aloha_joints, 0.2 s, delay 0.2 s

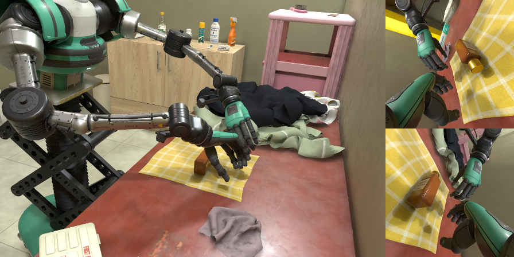R joints 52 43 -43 81 77 -43 -70, 664 -213 793, 54 -7 -84, 28 96 10, 48, tips 15 15 125, 22 80 126, 4 76 125, -13 76 122, -28 80 110. L joints 83 15 -89 60 88 -28 -57, 680 -59 792, 54 -4 -84, -7 99 -9, 51, tips 14 -13 124, 23 -79 127, 4 -80 126, -13 -81 122, -29 -79 110. Torso joints 198. Base. Camera 742 -926 1234, -24 88 -42, 96 28 5
[1.448, 0.261, -1.549, 1.055, 1.534, -0.481, -0.992, 0.53, 0.014, -0.013, 0.124, 0.023, -0.079, 0.127, 0.004, -0.080, 0.126, -0.013, -0.081, 0.122, -0.029, -0.079, 0.110, 0.910, 0.755, -0.755, 1.411, 1.349, -0.758, -1.219, 0.50, 0.015, 0.015, 0.125, 0.022, 0.080, 0.126, 0.004, 0.076, 0.125, -0.013, 0.076, 0.122, -0.028, 0.080, 0.110, 0.198, 0.000, 0.000, 0.000]

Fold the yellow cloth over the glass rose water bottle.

[1.429, 0.200, -1.508, 0.923, 1.600, -0.523, -1.127, 0.59, 0.015, -0.010, 0.123, 0.021, -0.083, 0.126, 0.004, -0.082, 0.125, -0.012, -0.083, 0.122, -0.028, -0.084, 0.109, 0.950, 0.712, -0.767, 1.314, 1.354, -0.781, -1.279, 0.58, 0.015, 0.011, 0.124, 0.021, 0.082, 0.126, 0.004, 0.082, 0.125, -0.013, 0.082, 0.121, -0.028, 0.085, 0.109, 0.198, 0.000, 0.000, 0.000]
